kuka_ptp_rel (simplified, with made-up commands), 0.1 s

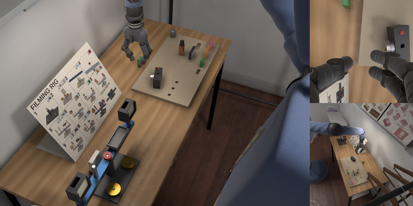R joints 110 35 -126 89 -67 17 -54, 854 -293 150, -2 0 -100, -96 -28 1, 27, tips 0 -25 176, 15 24 178, -15 24 178. Torso joints 714. Base. Camera 21 590 1156, 43 -52 -73, -77 -64 0

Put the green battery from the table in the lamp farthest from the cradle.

PTP_REL {A1 -1.85, A2 0.50, A3 1.25, A4 -3.18, A5 -0.99, A6 -0.30, A7 -3.21}
GRIP(27.1)
